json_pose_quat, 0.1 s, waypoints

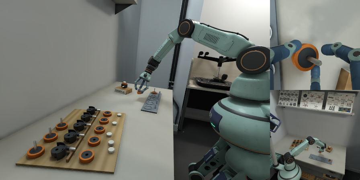R 554 -280 91, 31 35 -88, 88 -46 13, 44, tips 0 -34 147, 18 10 143, -29 18 147. Base. Camera 340 711 391, 23 -93 -29, -96 -26 9
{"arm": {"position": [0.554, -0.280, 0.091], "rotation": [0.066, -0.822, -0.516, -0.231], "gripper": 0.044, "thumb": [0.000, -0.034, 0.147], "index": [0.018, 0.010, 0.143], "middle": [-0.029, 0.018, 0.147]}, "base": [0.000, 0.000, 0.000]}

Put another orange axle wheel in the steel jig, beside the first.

{"arm": {"position": [0.495, -0.360, 0.090], "rotation": [0.050, -0.784, -0.536, -0.309], "gripper": 0.028, "thumb": [0.000, -0.025, 0.144], "index": [0.018, 0.011, 0.143], "middle": [-0.021, 0.006, 0.143]}}
